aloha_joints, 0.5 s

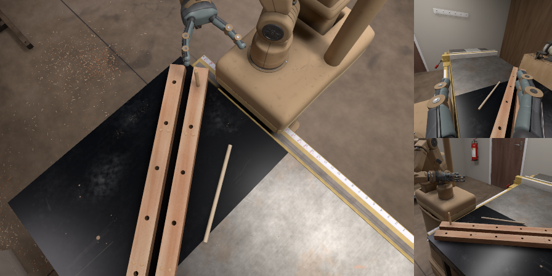R joints 65 12 124 -2 144 -119, 259 -17 321, 42 90 -12, 91 -40 12, 106, tips 0 -62 123, 10 61 123, -10 61 123. Torso joints 493. Camera 494 240 815, -18 -25 -95, -72 70 -5
[1.128, 0.213, 2.166, -0.036, 2.505, -2.079, 1.00, 0.000, -0.062, 0.123, 0.010, 0.061, 0.123, -0.010, 0.061, 0.123, 0.493]

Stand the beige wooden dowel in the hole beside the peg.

[0.956, 0.022, 2.221, 0.249, 2.043, -2.076, 0.68, 0.000, -0.045, 0.122, 0.010, 0.039, 0.119, -0.010, 0.039, 0.119, 0.493]
